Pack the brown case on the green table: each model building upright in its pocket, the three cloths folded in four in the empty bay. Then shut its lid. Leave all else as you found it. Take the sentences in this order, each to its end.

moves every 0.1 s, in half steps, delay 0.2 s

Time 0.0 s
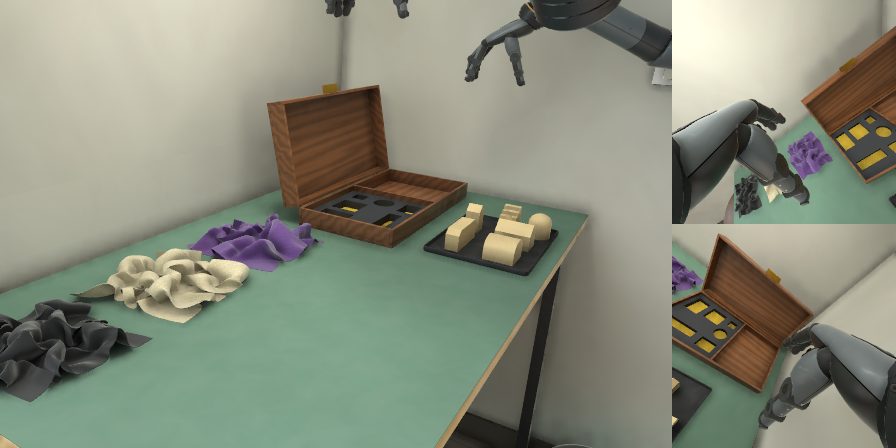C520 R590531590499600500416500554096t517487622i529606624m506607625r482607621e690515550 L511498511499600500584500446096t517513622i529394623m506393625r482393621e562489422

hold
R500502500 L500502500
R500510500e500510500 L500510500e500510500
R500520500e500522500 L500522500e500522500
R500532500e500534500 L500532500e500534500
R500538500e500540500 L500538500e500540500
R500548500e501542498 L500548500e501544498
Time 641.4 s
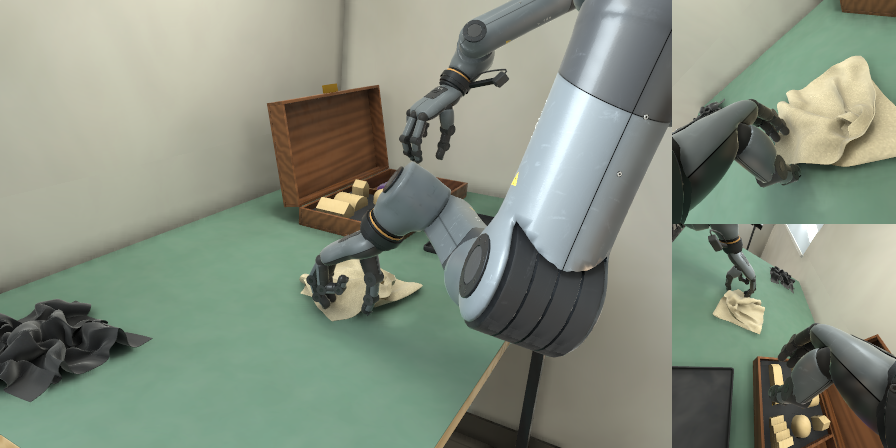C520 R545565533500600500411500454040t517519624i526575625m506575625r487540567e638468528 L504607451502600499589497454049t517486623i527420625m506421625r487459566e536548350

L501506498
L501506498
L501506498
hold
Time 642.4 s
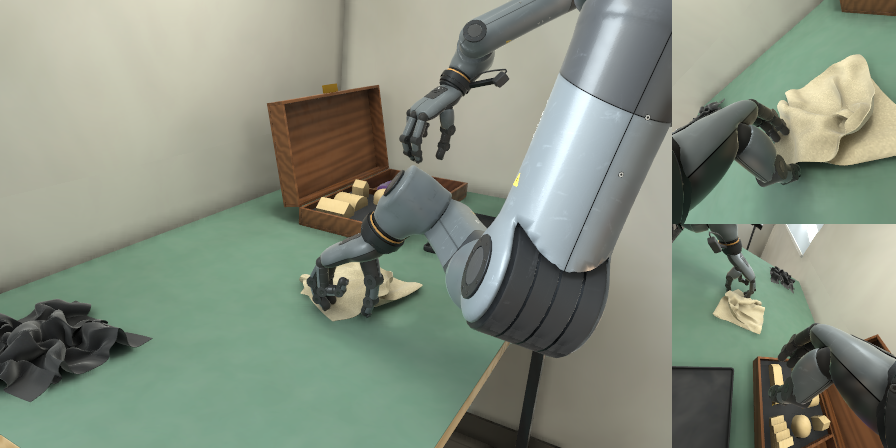C520 R545565533500600500411500454040t517519624i526575625m506575625r487540567e638468528 L504607451502600500589498454046t517484623i526422625m506422624r487459566e537549350

L503506495498498499500m500505500
L503506495499498502500t500497500m500505500
L503506495t500497500i499505500m500505500
Lt500497500i499505500m500505500
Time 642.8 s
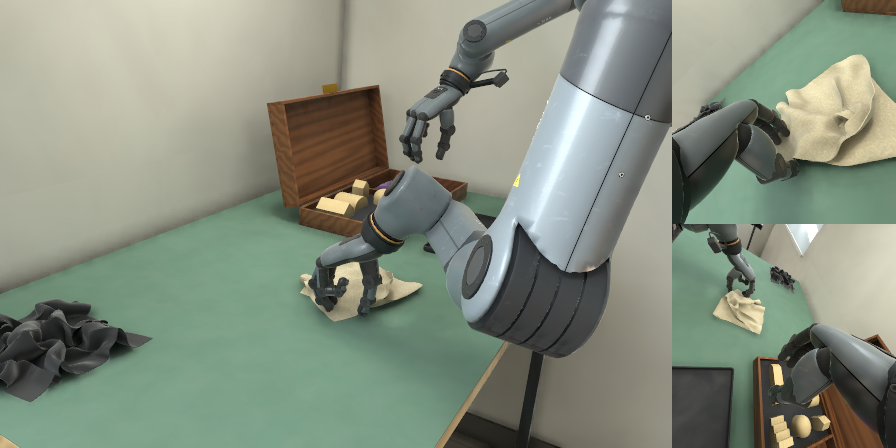C520 R545565533500600500411500454040t517519624i526575625m506575625r487540567e638468528 L504607451501600500589499455037t517480623i526424625m506428624r487459566e537549350

Lt500496500i499506500m500505500
Li499506499m500505500
Lt500496500i499507499m500505500
Lt500496500i499507499m500505500
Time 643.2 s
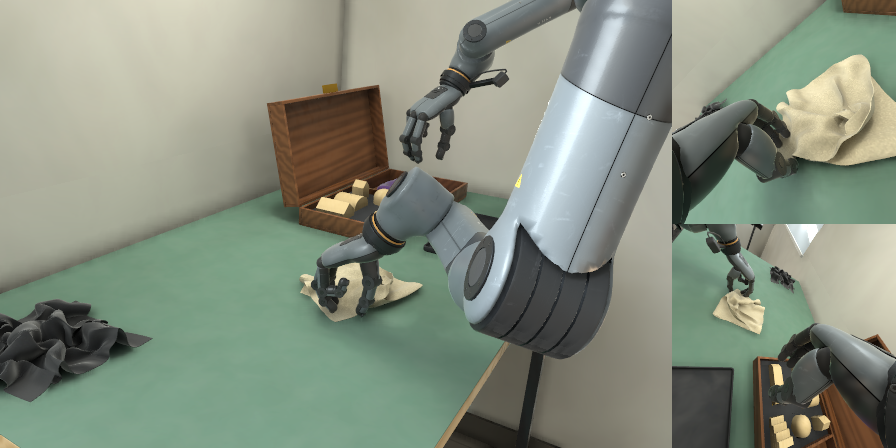C520 R545565533500600500411500454040t517519624i526575625m506575625r487540567e638468528 L504607451500600500589500455029t517476623i526426625m506434625r487459566e537549350

L502506496m500505500
Lt499496500i500505500m500505500
Lt499496500i500504500m500505500
Lt500496500i500504500m500505500
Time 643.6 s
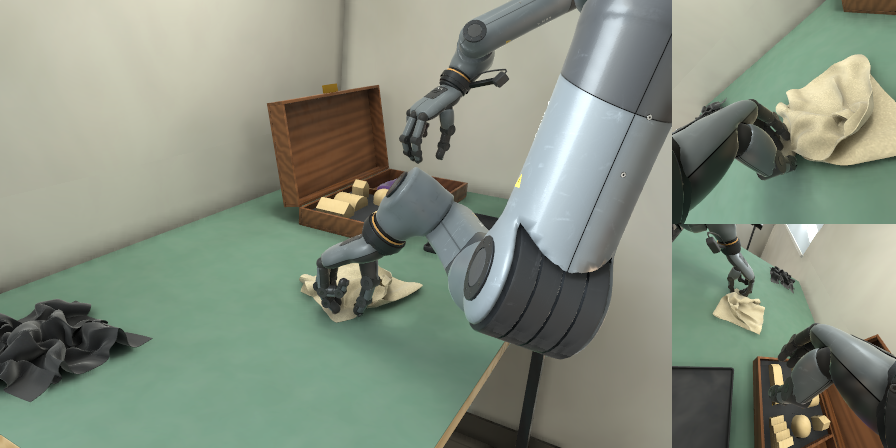C520 R545565533500600500411500454040t517519624i526575625m506575625r487540567e638468528 L504608450500600500589500455020t517472624i525432624m506439625r487459566e537549350

Lt500496500i499506500m500506500
Lt500496500m500506500
Lt500496500i500502500m500506500
Lt500495500i500501499m500506500
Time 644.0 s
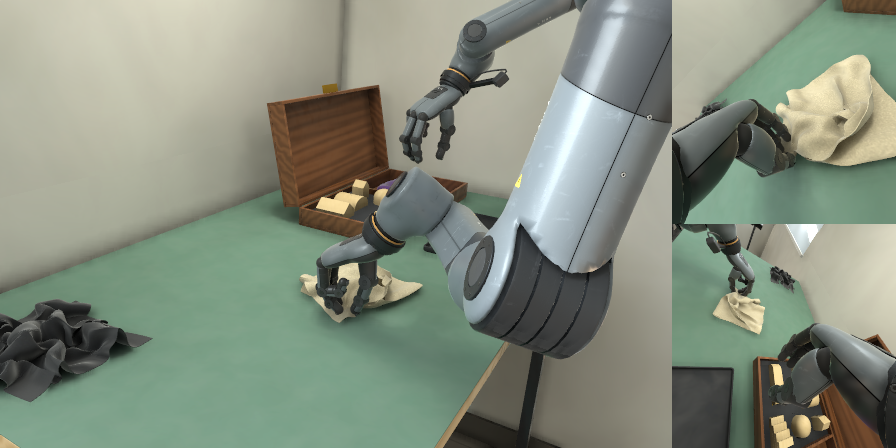C520 R545565533500600500411500454040t517519624i526575625m506575625r487540567e638468528 L504607450500600500589500455011t517467624i525434625m506445625r487459566e537549350

Lt500495500
Lt500495500
Lt500493500m500502499
Lt500492499
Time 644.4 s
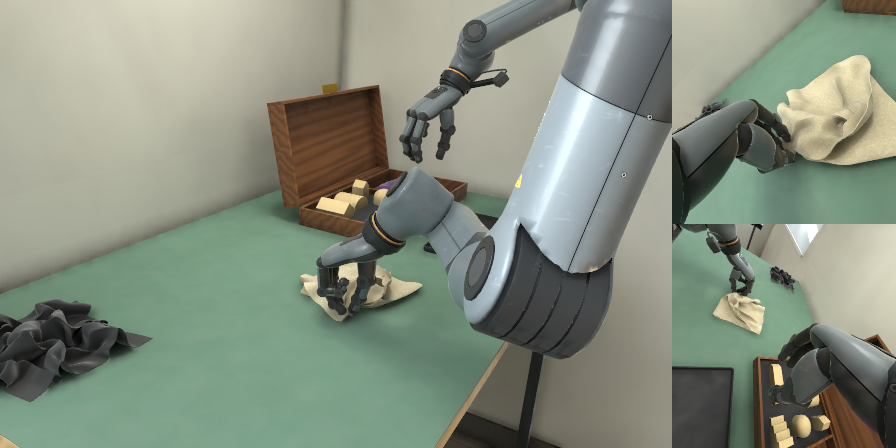C520 R545565533500600500411500454040t517519624i526575625m506575625r487540567e638468528 L504607450500600500589500455005t516464624i525435625m506450626r487459566e537549350

L502506496t501492498i500503500m500505498
Lt502481493i499509498m500511495r500500498
Lt504472487i499514496m500516491r500500497
Lt504469485i499513495m500517490
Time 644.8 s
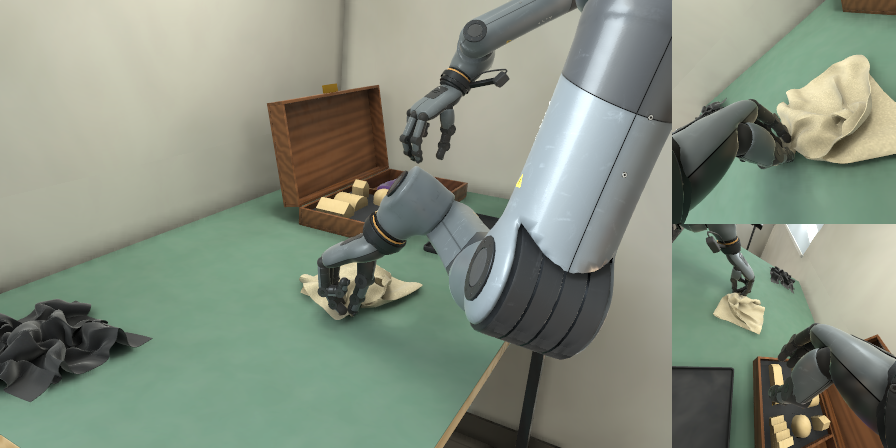C520 R545565533500600500411500454040t517519624i526575625m506575625r487540567e638468528 L505607450501600500589499455002t516462625i525437625m506449626r487459566e537549350

Lt503472486r500500497
L499496502t503480490m500510494r500500497
L500492500i499508497
L500490500m500509494r500500497
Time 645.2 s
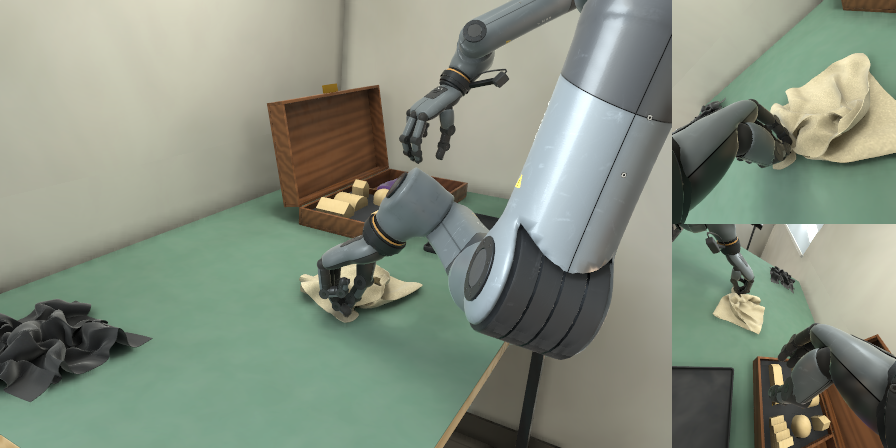C520 R545565533500600500411500454040t517519624i526575625m506575625r487540567e638468528 L505608450501600499589499455000t518451621i525442623m506457622r487459563e537549350

L502484501
L501478503r500499497
L500478504m500505497
L500478504r500499498
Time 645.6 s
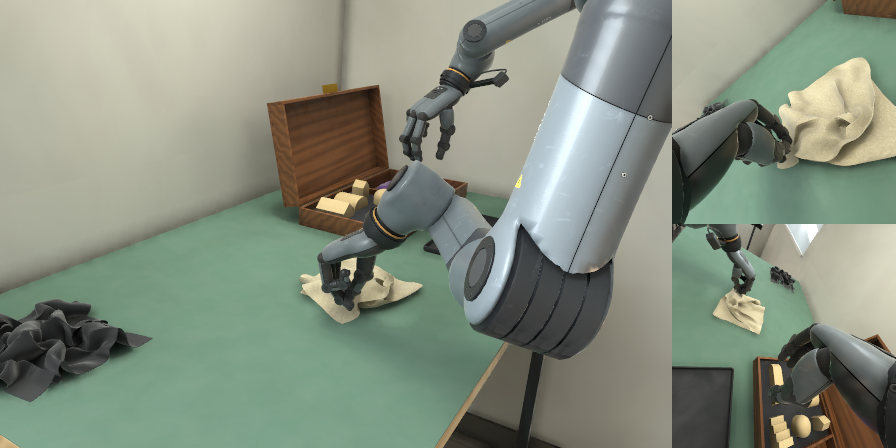C520 R545565533500600500411500454040t517519624i526575625m506575625r487540567e638468528 L505605450501600499589499455000t518449621i525441623m506460620r487459559e537549350

L500478504r500499498
L501480503m500501497
L501482503t502488494i499507498m500498499r500499498
L499488502t500496497i500502499m500495501r500499498
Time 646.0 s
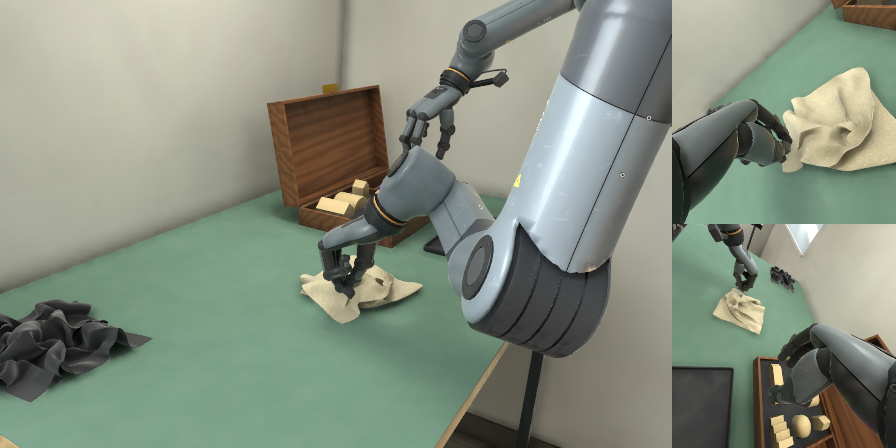C520 R545565533500600500411500454040t517519624i526575625m506575625r487540567e638468528 L505600451501600499589499455000t518449621i525441623m506460620r486458557e537549350

Lt499504501i500499501m500493504r500499498
Lt499507502i500498501m500492505r500499500
Lt498507502i500498501r500501503
Lr500502504
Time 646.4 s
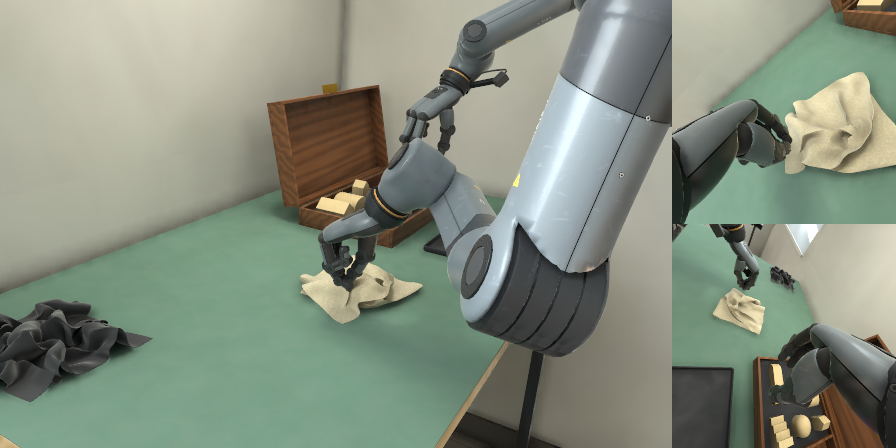C520 R545565533500600500411500454040t517519624i526575625m506575625r487540567e638468528 L505598452501600499589499455000t519450620i525438624m506457620r486457555e537549351

L502498501t498507502i500499500m500493503r500502504
L505494503499500497500t498518503i501493500m500483504r500501505
L510492507498500495500t498526503i501485501m500473504r500502506
L514488509496498494500t499528502i502484500m500472502r500501507
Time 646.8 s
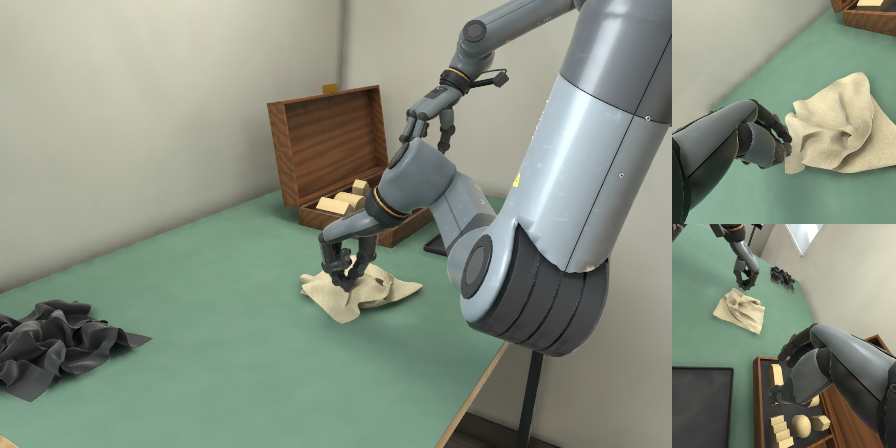C520 R545565533500600500411500454040t517519624i526575625m506575625r487540567e638468528 L505598452501600499589499455000t519453621i525437625m506453623r487459559e537549351

L519488511496498494500t499522500m500483500
L524492514498498495500m500490499
L528498515498498495500t500506499
L529500514496498494500t500502500e504504520
